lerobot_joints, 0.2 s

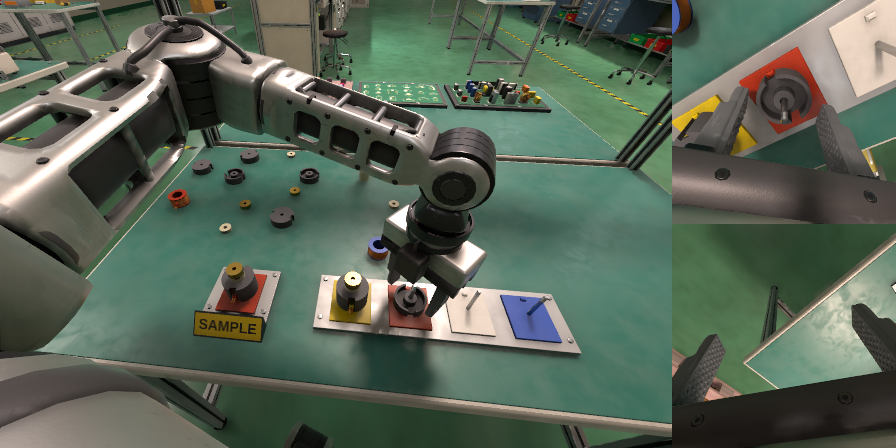R joints 41 107 -6 114 -60 115 -145, 250 -420 281, 0 1 -100, 20 98 1, 110. L joints 97 19 -101 109 93 -80 -116, 358 18 49, 0 0 -100, -43 -90 0, 60. Torso joints 324. Base. Head 24 45. Camera 115 33 400, 65 29 -70, 41 -91 0
{"right_j1.pos": 40.7, "right_j2.pos": 107.5, "right_j3.pos": -5.9, "right_j4.pos": 113.9, "right_j5.pos": -60.4, "right_j6.pos": 115.4, "right_j7.pos": -145.1, "right_grip.pos": 100, "left_j1.pos": 96.9, "left_j2.pos": 19.1, "left_j3.pos": -101.0, "left_j4.pos": 109.5, "left_j5.pos": 93.4, "left_j6.pos": -79.7, "left_j7.pos": -115.7, "left_grip.pos": 54, "t1.pos": 323.9, "forward.pos": 0.0, "left.pos": 0.0, "turn_left.pos": 0.0, "pan.pos": 23.9, "tilt.pos": 44.6}

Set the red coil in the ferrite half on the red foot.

{"right_j1.pos": 40.9, "right_j2.pos": 107.4, "right_j3.pos": -6.2, "right_j4.pos": 114.1, "right_j5.pos": -60.5, "right_j6.pos": 115.3, "right_j7.pos": -145.0, "right_grip.pos": 100, "left_j1.pos": 101.1, "left_j2.pos": 21.4, "left_j3.pos": -98.6, "left_j4.pos": 110.5, "left_j5.pos": 98.3, "left_j6.pos": -82.2, "left_j7.pos": -115.9, "left_grip.pos": 50, "t1.pos": 325.0, "forward.pos": 0.0, "left.pos": 0.0, "turn_left.pos": 0.0, "pan.pos": 23.8, "tilt.pos": 44.6}
